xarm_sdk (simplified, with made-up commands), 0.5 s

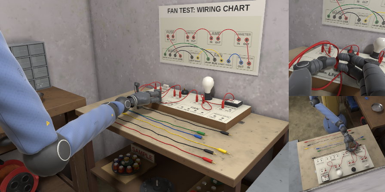R 955 -162 74, 100 1 -8, 1 -100 9, 2, tips 0 -13 159, 15 11 160, -15 12 161. Base. Camera -93 -909 496, 75 58 -32, 60 -80 -4
arm.set_servo_cartesian([954.6, -161.8, 74.4, 132.0, -83.4, 48.7])
arm.set_gripper_position(13)
arm.move_thumb(0.0, -13.1, 159.0)
arm.move_index(15.2, 11.5, 160.2)
arm.move_middle(-15.2, 12.1, 161.1)
base.move(0.0, 0.0, 0.0)

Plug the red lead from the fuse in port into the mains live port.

arm.set_servo_cartesian([953.0, -161.5, 59.2, 132.8, -83.4, 47.9])
arm.set_gripper_position(0)
arm.move_thumb(0.0, 3.6, 147.8)
arm.move_index(15.2, -1.1, 152.6)
arm.move_middle(-15.2, -4.1, 151.8)
base.move(0.0, -0.1, 0.0)
